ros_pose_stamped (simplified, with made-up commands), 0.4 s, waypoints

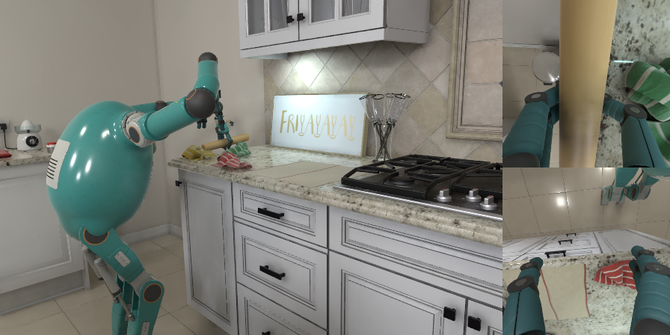R 280 -338 1114, 0 0 -100, 0 100 0, 126, tips 0 -75 146, 12 74 147, -12 74 147. L 728 228 929, 26 0 -97, 3 -100 1, 2, tips 0 8 140, 12 -12 143, -12 -10 142. Base. Camera -535 -1662 1242, 59 78 -19, 79 -61 -3
right_pose: {position: {x: 0.2800, y: -0.3384, z: 1.1139}, orientation: {x: 0.000, y: 1.000, z: 0.000, w: 0.000}}
right_gripper: {position: 0.1261}
right_thumb: {thumb_x: 0.0000, thumb_y: -0.0749, thumb_z: 0.1456}
right_index: {index_x: 0.0115, index_y: 0.0736, index_z: 0.1467}
right_middle: {middle_x: -0.0115, middle_y: 0.0736, middle_z: 0.1467}
left_pose: {position: {x: 0.7277, y: 0.2277, z: 0.9286}, orientation: {x: 0.991, y: 0.017, z: 0.132, w: 0.002}}
left_gripper: {position: 0.0019}
left_thumb: {thumb_x: 0.0000, thumb_y: 0.0082, thumb_z: 0.1397}
left_index: {index_x: 0.0115, index_y: -0.0119, index_z: 0.1426}
left_middle: {middle_x: -0.0115, middle_y: -0.0097, middle_z: 0.1424}
base: {forward: 0.0000, left: 0.0000, turn_left: 0.000}

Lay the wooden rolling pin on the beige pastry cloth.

right_pose: {position: {x: 0.2798, y: -0.3388, z: 1.1137}, orientation: {x: 0.000, y: 1.000, z: 0.000, w: 0.000}}
left_pose: {position: {x: 0.7271, y: 0.2241, z: 0.9323}, orientation: {x: 0.991, y: 0.016, z: 0.132, w: 0.002}}
left_gripper: {position: 0.0000}
left_thumb: {thumb_x: 0.0000, thumb_y: -0.0017, thumb_z: 0.1363}
left_index: {index_x: 0.0115, index_y: -0.0024, index_z: 0.1399}
left_middle: {middle_x: -0.0115, middle_y: 0.0037, middle_z: 0.1378}
base: {forward: 0.0000, left: -0.0001, turn_left: 0.000}
